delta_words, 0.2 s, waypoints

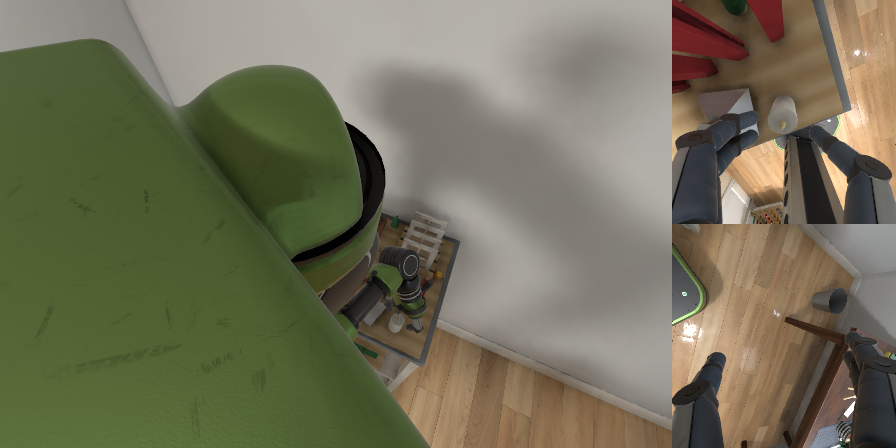R 405 888 -249, 43 90 2, 90 -43 3, 126, tips 0 -75 146, 12 74 147, -12 74 147. L 187 884 302, -1 100 2, 57 3 -82, 55, tips 0 37 145, 12 -36 146, -12 -36 146. Base. Head 68 55. Camera 998, 0 81 58, 100 0 0

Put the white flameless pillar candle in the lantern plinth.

R right 0i500500500m500500500 L down 8 open 1t500500500i500501500m500501500 B500500500
